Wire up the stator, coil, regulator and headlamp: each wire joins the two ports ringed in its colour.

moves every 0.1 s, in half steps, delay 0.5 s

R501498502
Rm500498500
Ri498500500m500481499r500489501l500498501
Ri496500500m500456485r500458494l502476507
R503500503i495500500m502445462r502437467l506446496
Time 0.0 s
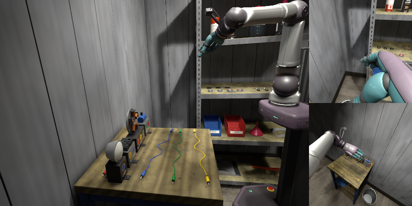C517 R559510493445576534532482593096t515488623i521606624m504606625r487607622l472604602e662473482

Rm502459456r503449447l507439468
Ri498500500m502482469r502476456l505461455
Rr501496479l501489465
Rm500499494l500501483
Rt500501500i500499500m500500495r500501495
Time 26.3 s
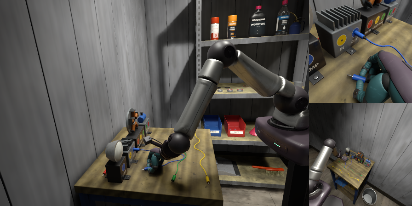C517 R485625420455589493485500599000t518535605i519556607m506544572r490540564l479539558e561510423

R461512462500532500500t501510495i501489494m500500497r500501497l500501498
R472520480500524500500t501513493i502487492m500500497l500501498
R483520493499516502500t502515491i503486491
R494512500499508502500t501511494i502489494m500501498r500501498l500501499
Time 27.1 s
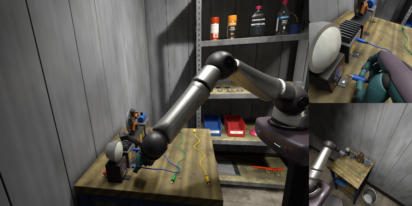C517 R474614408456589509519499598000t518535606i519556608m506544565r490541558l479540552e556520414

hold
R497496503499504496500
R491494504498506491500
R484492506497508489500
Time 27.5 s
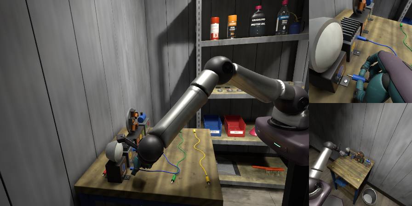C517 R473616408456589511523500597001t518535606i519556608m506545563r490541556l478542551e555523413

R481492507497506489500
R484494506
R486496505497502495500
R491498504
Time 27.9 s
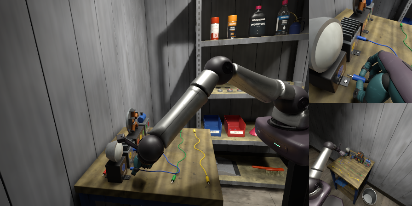C517 R473616408456589511523500597001t518535606i519556608m506545563r490543556l478542551e555523413

R491498504
hold
hold
Rt501512494i502489494
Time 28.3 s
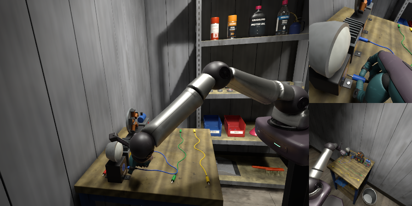C517 R470615409462592511527499596001t518535606i519556608m506545563r490543556l478542551e553528413

Rt502514492i503487492
Rt502516490i503485490
Rt503518489i504483489
R496498505t503521487i504481486
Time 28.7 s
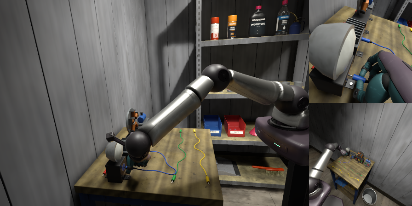C517 R468615409463592511527500596001t518535606i519556608m506545563r490543556l478542551e552530413

R494498507
R490496508t503522486i505480486
R488496507
R490498508
R492498506
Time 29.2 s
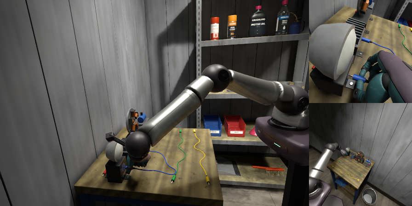C517 R468615409463592511527500596000t518535606i519556608m506545563r490543556l478542551e552530413

hold
R492496506
R490496506
R488496507
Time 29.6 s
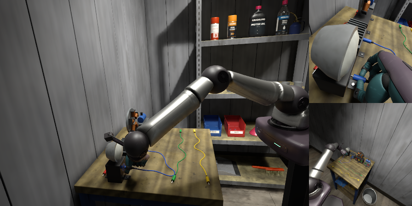C517 R467615409463592510527500596000t517536606i519556608m506545563r490543556l478542551e552531413

R484496506
R481496507
R479496507
R484496506
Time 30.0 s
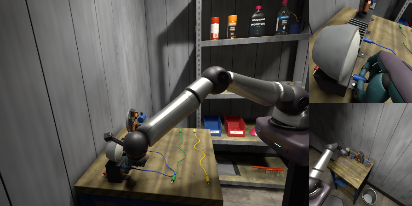C517 R466615409463592510527500596000t517536606i519556608m506545563r490543556l478542551e551532413

R481496507
hold
hold
hold
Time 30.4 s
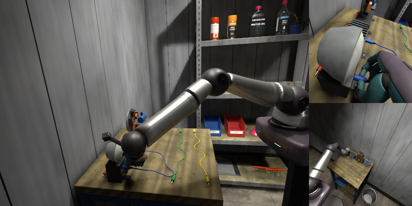C517 R465615409463592511527500596000t516536605i519556608m506545563r490543556l478542551e551533413

R495498505
R501498502
R508498502
R510498501
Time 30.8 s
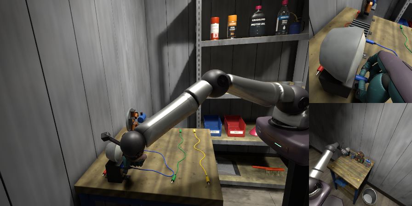C517 R464615409464592511528500596000t514536605i518557608m506545563r490543556l478542551e551534413

hold
hold
Rt504519488i504481487r500500499
Rt504521486i505479485
hold
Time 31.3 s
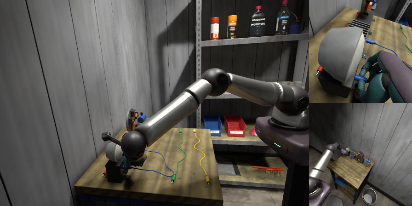C517 R465615409463592511527500596000t515536606i519556608m506545563r490543556l478542551e551533413

hold
R502498501t502511494i502489494
R501498502t501500500i500499500
R499498502t500498500i500502500
R502496501t500499500i500501500
R506488500499504502500t500498499i500502499
R515476500501508502500t500499500i500501500
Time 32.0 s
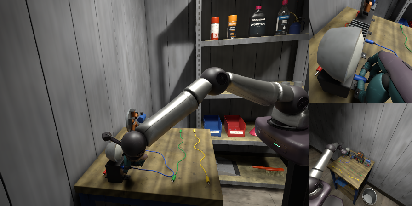C517 R465615409463592511527500596000t516536606i519556608m506545563r490543556l478542551e551532413

R528464510501514502500t500491502i499509499m500499504r500499504l500499503
R544458522502520501500t501495501i499507500m500499506r500499503
R558460547500526500500t501496500i499506499m500500507r500498507l501498506e518444524
R566468568499530502500m500500506r500499504l501499503
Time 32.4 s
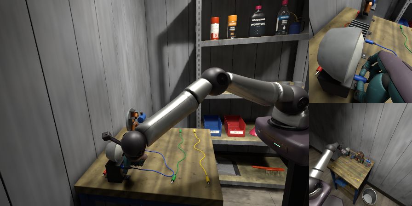C517 R465615409463592511527500596003t516534606i518558609m506545563r490543556l478542551e551532413

R572482592499532502500t501500500i500501500m500500505r500500504
R576494608499532502500t501500500m500499504r500500502l500500502
R576502616502532501500r500500502
R578506619502532501500m500500501r500500502
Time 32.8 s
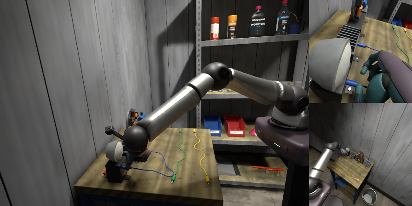C517 R470609411463592514535500594012t516527607i517566608m506544567r490542559l478541553e553528414

R576506618502532501500r500500502l500500502
R575504620502532501500
R576504618500532500500r500499501l501500501
R576506618500532500500
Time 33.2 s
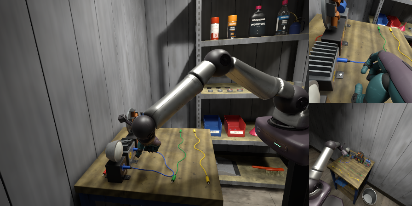C517 R481606426465591521551500586013t517527607i517567608m506543573r490541564l478540557e556517421

R576504618502532501500
R576506618502532501500t500499500e523478546
R576504618502530501500
R576506618501530502500
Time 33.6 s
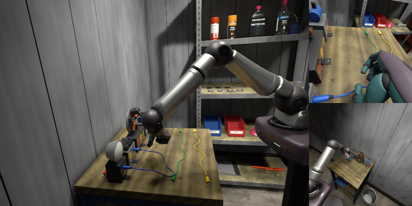C517 R494608446469591528566500575013t517527606i517567608m506543574r490541566l478539559e560510431

R576504618502532501500
R576506618502532501500
R574506616502532501500
R571510613502532501500i500501500
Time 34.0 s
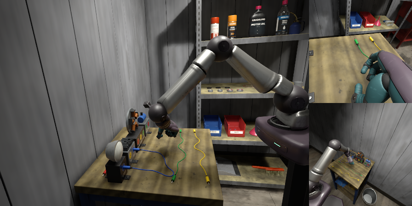C517 R507609466474591534579500562013t517527606i517567608m506543574r490540566l479539559e564506440

R562520598502532501500
R550532582502532501500
R534544557502530501500
R519550536502528501500
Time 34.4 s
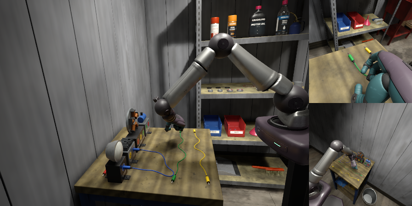C517 R519610486480590539588500547014t517527606i517567608m506543574r490540566l479539559e568503448

R510544517502522501500
R504532507502516501500
R501518502
hold
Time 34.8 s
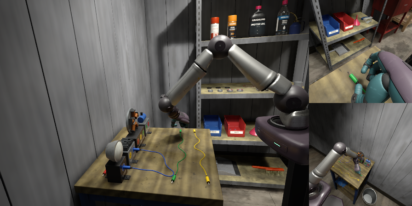C517 R529613502487590543596500529014t517527606i517568608m506543574r490540566l479539559e570505457

hold
hold
hold
hold
